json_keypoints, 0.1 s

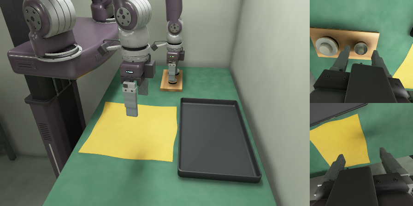R 317 -263 211, 0 0 -100, 0 -100 0, 94. L 343 202 62, 0 -1 -100, 0 -100 1, 60. Base. Camera 481 -766 552, -19 81 -55, 98 22 -1
{"right": {"points": [317.6, -262.9, 331.2, 317.3, -205.8, 211.3, 317.3, -319.8, 211.2]}, "left": {"points": [343.4, 202.5, 182.4, 342.9, 162.0, 62.6, 342.9, 241.8, 62.2]}, "base": [0.0, 0.0, 0.000]}

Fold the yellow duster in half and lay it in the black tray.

{"right": {"points": [312.1, -262.7, 316.2, 306.8, -208.4, 196.2, 316.3, -317.0, 196.1]}, "left": {"points": [337.6, 190.6, 213.1, 333.7, 150.2, 93.3, 339.9, 229.8, 92.9]}, "base": [-0.2, 0.0, 0.000]}
